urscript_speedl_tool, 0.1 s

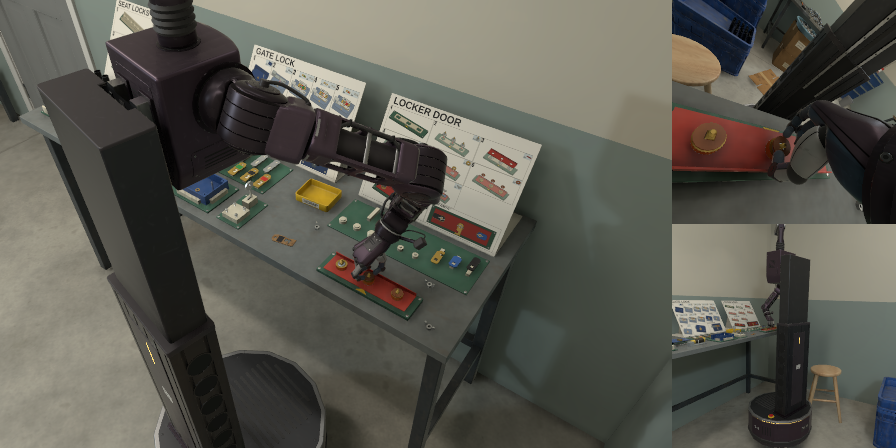R 79 970 850, 0 100 0, -89 0 -45, 13, tips 14 21 91, 15 55 92, 5 37 54, -8 35 48, -18 34 44. Base. Camera 1803, 0 68 73, 100 0 0

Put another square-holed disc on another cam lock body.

speedl(in_tool([0.001, -0.001, 0.011, 0.00, 0.00, 0.00]), a=5)
rq_move(255)
set_thumb([0.000, 0.000, 0.000])
set_index([0.000, 0.000, 0.000])
set_middle([0.000, 0.000, 0.000])
set_ring([0.000, 0.000, 0.000])
set_little([0.000, 0.000, 0.000])
set_base([0.000, 0.000, 0.00])
